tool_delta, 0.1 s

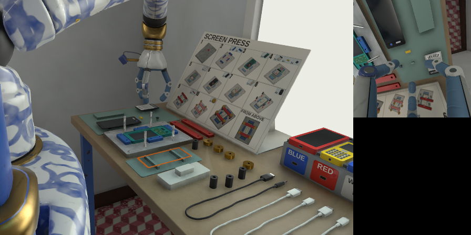R -66 292 962, -2 100 -8, 25 8 97, 62, tips 0 -39 147, 33 19 146, -34 20 146. Base. Camera 359, 2 35 94, 100 -6 0

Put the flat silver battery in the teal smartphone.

R514522507494502542500t500500501i500500500m500500500
